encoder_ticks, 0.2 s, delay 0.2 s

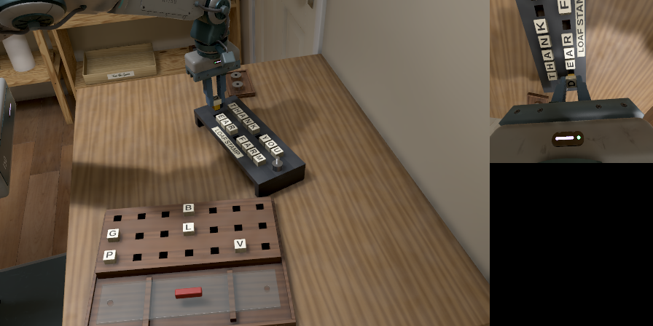R joints -142 -59 -122 86 -53 66 108, 639 -42 97, -1 0 -100, -98 -22 1, 19. Torso joints 557. Camera 448 -896 697, 21 70 -68, 95 -31 -2
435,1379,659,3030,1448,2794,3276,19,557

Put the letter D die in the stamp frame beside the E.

428,1357,643,3034,1429,2770,3285,9,557
